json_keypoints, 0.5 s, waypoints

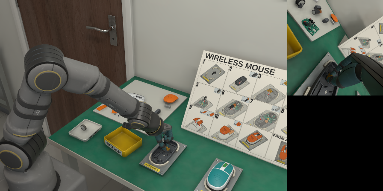R 421 -235 27, -3 -19 -98, 100 -6 -2, 0, tips 13 32 105, 13 49 105, 6 37 56. Base. Camera -257 -627 756, 68 48 -55, 56 -83 -2
{"arm": {"points": [424.0, -212.0, 145.2, 410.7, -233.9, 27.5, 430.7, -235.1, 27.2], "thumb": [12.7, 31.7, 104.7], "index": [13.3, 48.5, 105.1], "middle": [5.6, 36.8, 55.6]}, "base": [0.0, 0.0, 0.000]}

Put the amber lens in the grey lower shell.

{"arm": {"points": [424.4, -211.9, 145.1, 409.3, -233.7, 27.5, 432.9, -235.2, 27.1], "thumb": [13.3, 28.5, 104.8], "index": [13.3, 51.7, 105.0], "middle": [5.5, 36.8, 55.5]}, "base": [-0.2, -0.1, 0.000]}
